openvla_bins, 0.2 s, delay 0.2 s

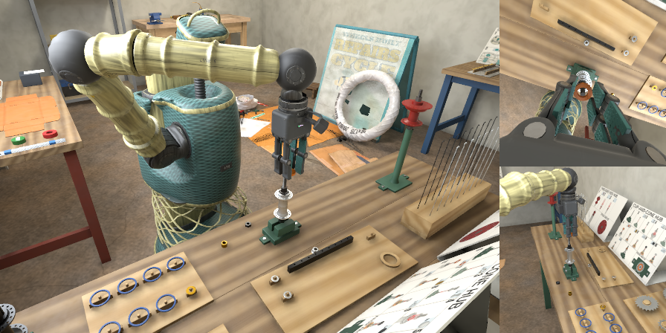R 96 0 761, 1 86 51, -80 32 -51, 29. Base. Camera 622, 0 -85 -52

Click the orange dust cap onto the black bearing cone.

128 139 135 128 128 128 46 128 128 128
